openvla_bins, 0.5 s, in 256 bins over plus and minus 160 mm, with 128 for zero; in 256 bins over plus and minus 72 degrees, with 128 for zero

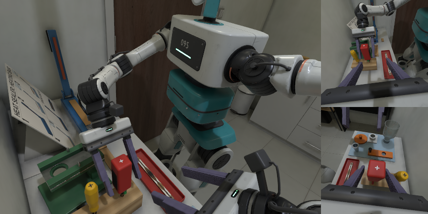R -100 205 483, 30 95 7, -76 29 -58, 75. L 29 174 399, -64 9 77, 71 -32 63, 90. Base. Camera 599, 12 -83 -55

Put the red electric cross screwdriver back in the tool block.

99 66 136 128 128 128 229 128 128 128 128 128 128 178 128 128 128
